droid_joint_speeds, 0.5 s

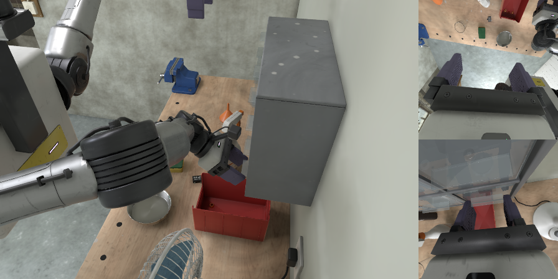R joints 109 -13 -120 95 55 -75 121, 514 157 328, 79 0 -61, 1 -100 1, 56. L joints -3 129 27 104 134 -99 28, 372 388 645, 0 0 -100, 0 -100 0, 94. Torso joints 527. Camera 549 -384 908, -15 73 -67, 98 20 0

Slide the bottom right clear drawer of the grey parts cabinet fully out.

[-0.05, -0.03, 0.16, 0.32, -0.03, -0.35, 0.20, 0.53, 0.00, 0.00, 0.00, 0.00, 0.00, 0.00, 0.00, 0.00, 0.000]
